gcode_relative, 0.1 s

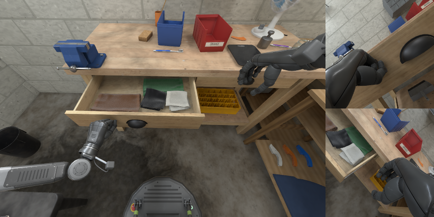R 421 -273 1005, 0 0 -100, 95 31 0, 35, tips 15 22 124, 21 72 125, 4 72 125, -12 72 121, -28 75 109. L 425 241 759, 76 -14 -63, -62 11 -78, 0, tips 34 -66 100, 21 -42 64, 5 -40 64, -10 -38 59, -22 -37 54. Base. Head 0 46. Camera 138 0 1270, 59 0 -81, 0 -100 0

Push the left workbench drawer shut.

T2 G91 G1 X9.0 Y-0.2 Z-0.2 A0.1 B-0.5 C0.5 S0.0
